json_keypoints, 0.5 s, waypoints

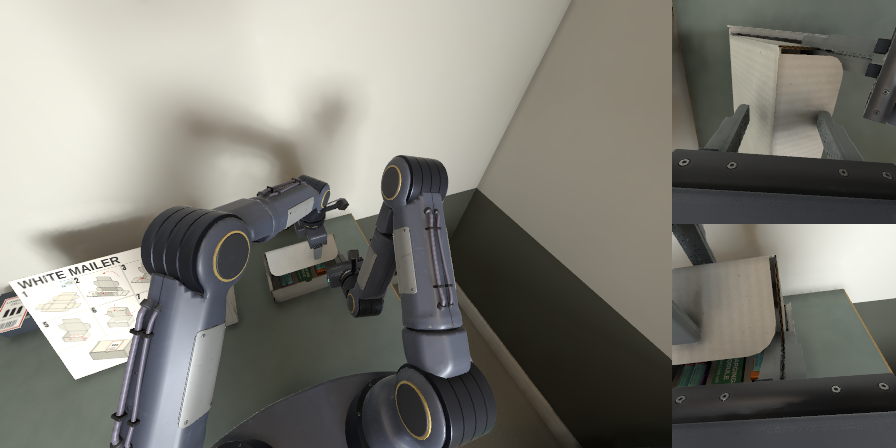R 501 -196 120, 93 -2 -37, -3 -100 -2, 2. L 520 -130 182, 14 0 -99, -99 -1 -14, 72. Base. Camera 48 -29 788, 64 -23 -73, -34 -94 0
{"right": {"points": [389.3, -194.3, 164.1, 501.1, -185.2, 120.2, 500.6, -207.2, 119.7]}, "left": {"points": [504.0, -130.3, 301.4, 474.8, -130.5, 176.3, 565.7, -129.4, 188.7]}, "base": [0.0, 0.0, 0.000]}

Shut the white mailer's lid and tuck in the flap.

{"right": {"points": [374.9, -193.5, 166.4, 487.2, -174.1, 122.8, 485.8, -218.0, 121.8]}, "left": {"points": [496.5, -129.7, 315.7, 468.0, -129.8, 190.5, 558.7, -128.6, 203.3]}, "base": [-0.2, -0.1, 0.000]}
